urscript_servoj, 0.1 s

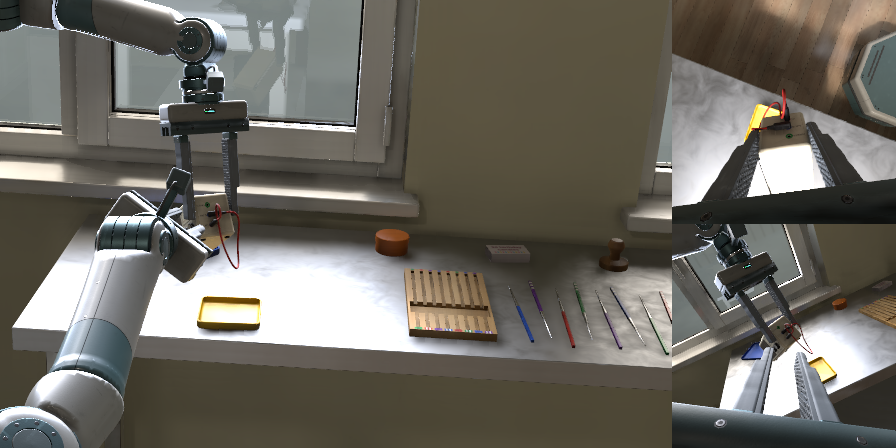R joints 65 5 -71 101 -118 34 -143, 534 325 231, 9 96 -25, 83 -21 -51, 28. L joints -34 109 29 97 118 -71 -47, 547 510 188, 12 -25 -96, -87 -50 2, 60. Torso joints 653. Camera 746 -1119 786, 0 94 -35, 100 2 6
servoj([1.1318, 0.0864, -1.2329, 1.7612, -2.0591, 0.5997, -2.5005]) # right
rq_move(199) # right
servoj([-0.6010, 1.9100, 0.5081, 1.6997, 2.0541, -1.2317, -0.8120]) # left
rq_move(136) # left
set_torso([0.653])

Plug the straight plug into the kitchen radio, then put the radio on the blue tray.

servoj([1.1347, 0.1000, -1.2311, 1.7761, -2.0492, 0.6014, -2.5020]) # right
servoj([-0.6800, 2.0288, 0.4741, 1.5577, 2.0240, -1.2754, -0.7743]) # left
rq_move(156) # left
